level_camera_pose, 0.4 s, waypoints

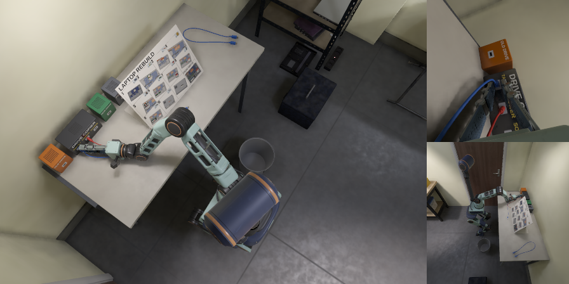R -613 1456 480, -99 8 8, -7 -100 4, 21. Base. Camera 1501, 0 94 33, 100 0 0
R347864370401508508493400504021 B500500500

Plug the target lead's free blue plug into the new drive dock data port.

R350864370401508509493400504021
